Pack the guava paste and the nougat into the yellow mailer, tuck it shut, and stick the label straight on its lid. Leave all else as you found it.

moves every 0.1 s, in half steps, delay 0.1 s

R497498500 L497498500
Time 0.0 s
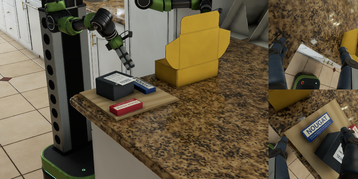C524 R492656672551581471499467406126t500425646i512574647m488574647e406621735 L604656778530574440448460424126t500575645i512426647m488426647e510615829

R498492481503508500500
R499484450508524501500
R500478416513538500500
R501476392517550499500
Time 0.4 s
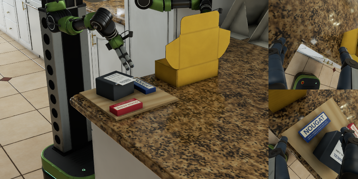C524 R492655667548582469490470405126t500425646i512574647m488574647e409619732 L604656778530574440448460424126t500575645i512426647m488426647e510615828

R501478376519556498500
R501484372522558498500
R499490370522558495500
R497498370523560494500
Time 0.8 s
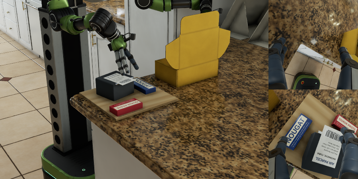C524 R493652647538586466461481410126t500425646i512574647m488574647e414614719 L604656778530574440448460424126t500575645i512426647m488426647e510615828

R494504370522560493500
R488512372521558494500
R482520377521556494500
R473526386519552495500
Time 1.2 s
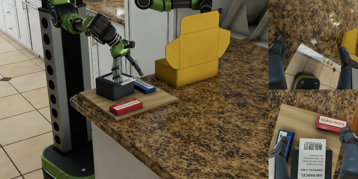C524 R492654626530589466434493425126t500425646i512574647m488574647e418606706 L604656778530574440448460424126t500575645i512426647m488426647e510615829

R467528401515546496500
R467528419512538496500
R474522444508526497500
R482512468504516499500
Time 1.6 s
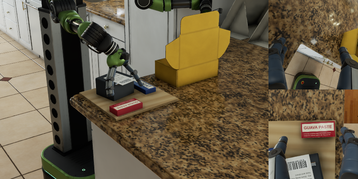C524 R487659612524591467419500441126t500425646i512574647m488574647e419598697 L604656778530574440448460424126t500575645i512426647m488426647e510615829

hold
hold
hold
hold
hold
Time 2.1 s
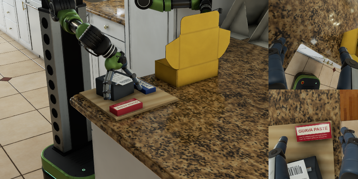C524 R486659610523592467417500444126t500425646i512574647m488574647e419597695 L604656778530574440448460424126t500575645i512426647m488426647e510615829

hold
hold
R497496502
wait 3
R498502501 Lt500499500i500501500m500501500
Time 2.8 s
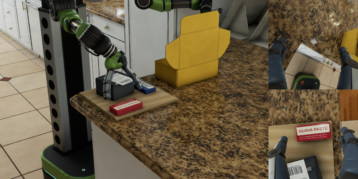C524 R486659610523592467417500444126t500425646i512574647m488574647e419597696 L604656778530574440448460424126t500575645i512426647m488426647e510615829

R500520500499496498500 Lt500491500i500509500m500509500
R502540496499494498500 Lt500488500i500512500m500512500
R503554495499494498500 Lt500489500i500511500m500511500
R503558495 Lt500489500i500511500m500511500
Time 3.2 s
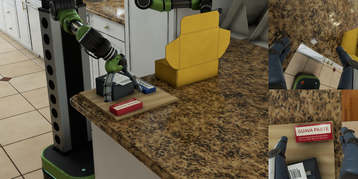C524 R487664610524591467419501442126t500425646i512574647m488574647e420595693 L604656778530574440448460424108t500564646i512438647m488438647e510615829

R502554496 Lt500489500i500511500m500511500
R500546497 Lt500489500i500511500m500511500
R499528498 Lt500489500i500511500m500511500
R498514501 Lt500489500i500511500m500511500
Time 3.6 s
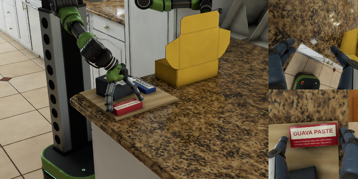C524 R487672609525591467419501441126t500425646i512574647m488574647e423588688 L604656778530574440448460424082t500550646i512451647m488451647e510615829

Lt500489500i500511500m500511500
Lt500493500i500505500m500505500
Lt500498500i500502500m500502500
Lt500493499i500506499m500506499
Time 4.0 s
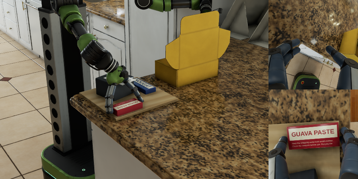C524 R487673608525591467419501441126t500425646i512574647m488574647e423587687 L604656778530574440448460424063t500540646i512460647m488460647e510615829

Lt500483497i500514498m500514498
Lt500495500i500504500m500504500
R495496504 L497496502t500506501i500496501m500496501
R495494507
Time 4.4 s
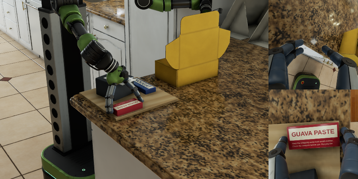C524 R488673608525591467419501441126t500425646i512574647m488574647e423587687 L604656778530574440448460424050t500533645i512466647m488466647e510615829

Lt500506500i500496500m500496500
hold
R497496502
hold
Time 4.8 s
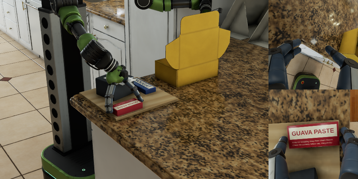C524 R487673609525591467419501441126t500425646i512574647m488574647e423589688 L604656778530574440448460424060t500539645i512462647m488462647e510615829

hold
hold
Rt500508500i500492500m500492500
Rt500512500i500488500m500488500
Rt500511500i500489500m500489500
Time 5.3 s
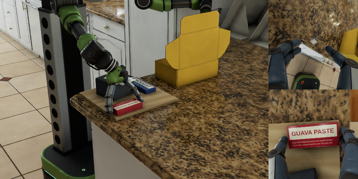C524 R487673609525591467419501441122t500430646i512568647m488568647e423588688 L604656778530574440448460424060t500539645i512462647m488462647e510615829

Rt500502502i500500501m500500501
Rt500511504i500493503m500493503
Rt500521505i500485504m500485504
R505484509500496500500t500522504i500482504m500482504 L491496489502502499500
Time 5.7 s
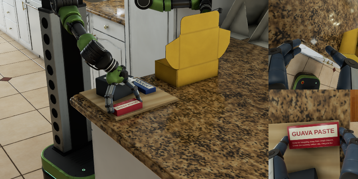C524 R487673609525591467419501441117t500433647i512567647m488567647e423588688 L604656778530574440448460424060t500539645i512462647m488462647e510615829

R519460518500492500500t500523503i500481503m500480503 L480490468503508495500
R540432535500484500500 L466484440507514492500
R553412555500480500500 L454478419507520489500
R558402574500474500500i500480503 L447476407506522488500
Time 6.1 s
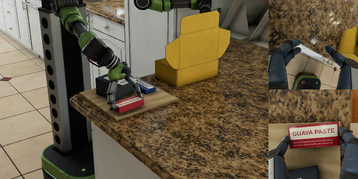C524 R491667612526591468422501437115t500434647i512566647m488567647e423593693 L601654772529575441444463426060t500539645i512462647m488462647e508616826

R558404589501472502500 L443476399504526486500
R549414604500470503500 L441474396503526488500
R539428620500470503500 L441472396502528486500
R526444630500470500500 L440472395500530487500
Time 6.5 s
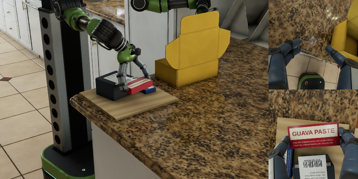C524 R500653625530591472432500426115t500434646i512566647m488566647e424600702 L592651756527575439432470433060t500539645i512462647m488462647e505617821

R515460638500470500500 L440472395497530487500
R507476645503470500500 L440472395496532485500
R502488647503470500500 L441472396494532487500
R497494648503470500500 L441472396492532486500
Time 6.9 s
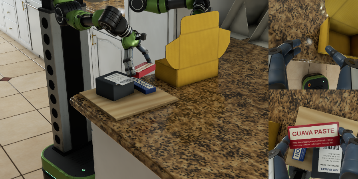C524 R504646647533592477445499417115t500434646i512566648m488566647e422609714 L583647739522572434420475446060t500539645i512462647m488462647e504616816

R497498648503470500500 L441472396490534487500
R497502645502470499500 L442472401488534489500
R497504641502472499500 L445474405487532490500
R497504628502474499500 L451476416487530490500
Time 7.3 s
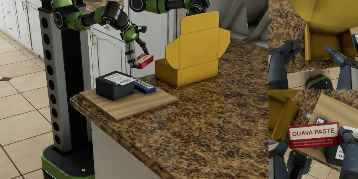C524 R504646670536592484459500409115t500434646i512566648m488566647e417615726 L574642723514568428410479462060t500539645i512462647m488462647e506615810

R496502611503478500500 L456480428488526492500
R496500582503484500500 L468482446489520493500
R497500551
L489492486
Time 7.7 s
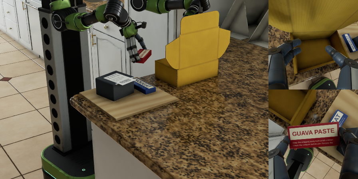C524 R503647686538592488469501405115t500434646i512566648m488566647e414618732 L568639712507563422405481476060t500539645i512462647m488462647e508613806

L495496497
hold
hold
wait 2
R497498500
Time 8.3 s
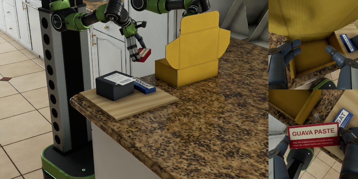C524 R503647688538592489470501404115t500434646i512566648m488566647e414618733 L567639711506562422404481478060t500539645i512462647m488462647e508613806

R499498498
hold
hold
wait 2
B502503501
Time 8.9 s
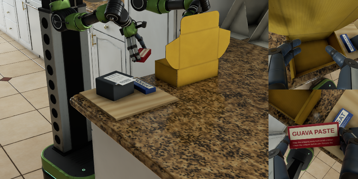C524 R504647688538592489470501404115t500434646i512566648m488566647e414618732 L567639711506562422404481478060t500539645i512462647m488462647e508613806

B509512504
B518525508
B526536512
B531544515
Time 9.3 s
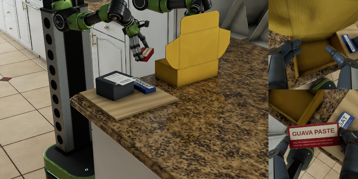C524 R512647690539592490472502404115t500434646i512566647m488566647e427618734 L575638714508562422405482476060t500539645i512462647m488462647e519612809

B533547517
B532546516
B527540514
B520530510
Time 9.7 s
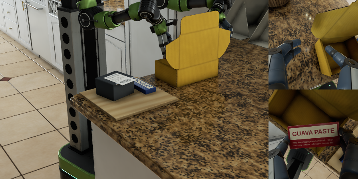C524 R545648699538592492477501403115t500434646i512566647m488566647e453618738 L606640726510562422406480472060t500539645i512462647m488462647e542613818

B512516506
hold
hold
hold
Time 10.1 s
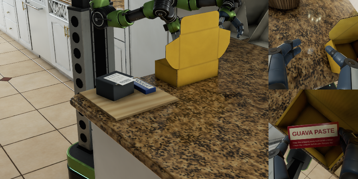C524 R552647702539592492478501402115t500434646i512566648m488566647e459618739 L614639730512562422407481470060t500539645i512462647m488462647e546613820

hold
hold
hold
hold
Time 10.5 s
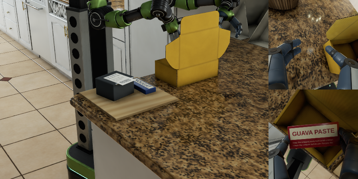C524 R552647702539592492478501402115t500434646i512566648m488566647e459618739 L613639729512562422406481470060t500539645i512462647m488462647e547612819

hold
hold
hold
hold
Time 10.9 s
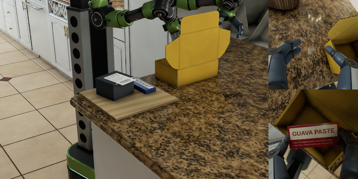C524 R552647702539592492478501402115t500434646i512566648m488566647e459618739 L613639730512562422406481470060t500539645i512462647m488462647e547613819

Rt500521503i500481503m500479503
hold
R502498503
R528502510500494500500
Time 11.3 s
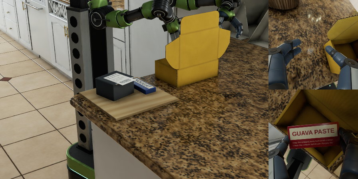C524 R552647702539592492478501402115t500434646i512566648m488566647e459618739 L613639729512562422406481470060t500539645i512462647m488462647e547613819

R560508518500490500500
R576520519500486500500
R572534514500488500500
R549556508
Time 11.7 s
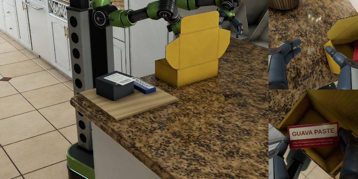C524 R560650704539592495483501401115t500434646i512566648m488566647e466615737 L613639729512562422406481470060t500539645i512462647m488462647e547613819

R527576504
R508592502
R500598500
R497592499
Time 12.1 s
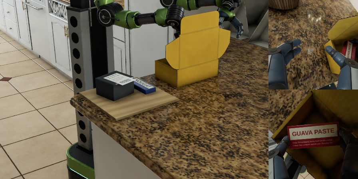C524 R566662704539592496485501401115t500434646i512566648m488566647e468614736 L613639729512562422406481470060t500539645i512462647m488462647e547613819

R497578499
R497552499
hold
hold
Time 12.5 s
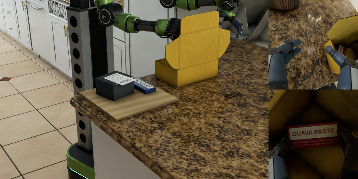C524 R566674704539592496485501401115t500434646i512566648m488566647e469614736 L613639729512562422406481470060t500539645i512462647m488462647e547613819

hold
hold
hold
R497496502t500517503i500485503m500484503
